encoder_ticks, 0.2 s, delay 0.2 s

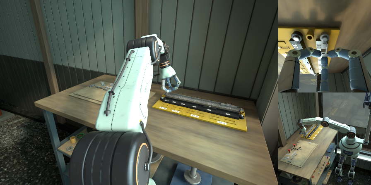R joints 78 58 42 -10 79 42, 48 -682 52, -35 -6 -94, -43 -88 21, 12, tips 0 -18 132, 15 9 132, -7 4 132. Torso joints 166. Base. Camera -182 171 414, 43 -81 -40, -88 -47 0
2930,2704,2526,1935,2950,2530,12,0,-18,132,15,9,132,-7,4,132,166,0,0,2048

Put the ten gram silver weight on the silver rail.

2936,2717,2515,1929,2956,2559,10,0,-16,132,13,7,130,-6,3,131,166,0,0,2048
